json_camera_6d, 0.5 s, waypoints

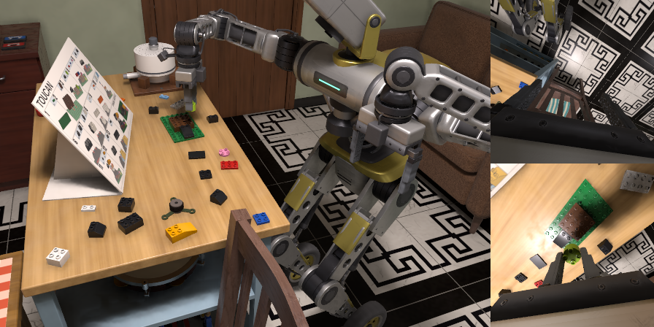R -161 -178 1274, -2 82 57, 19 -55 81, 31. L 258 14 830, -2 82 57, 58 48 -66, 110. Base. Camera 1509, 2 -82 -57
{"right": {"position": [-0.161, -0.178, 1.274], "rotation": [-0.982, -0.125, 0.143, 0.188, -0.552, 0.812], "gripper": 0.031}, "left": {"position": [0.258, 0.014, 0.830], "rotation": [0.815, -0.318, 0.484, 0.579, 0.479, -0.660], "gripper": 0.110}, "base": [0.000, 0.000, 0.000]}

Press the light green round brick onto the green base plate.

{"right": {"position": [-0.192, -0.193, 1.381], "rotation": [-0.943, -0.210, 0.257, 0.331, -0.534, 0.778], "gripper": 0.019}, "left": {"position": [0.257, 0.014, 0.830], "rotation": [0.815, -0.318, 0.484, 0.579, 0.478, -0.661], "gripper": 0.110}, "base": [0.000, 0.000, 0.000]}
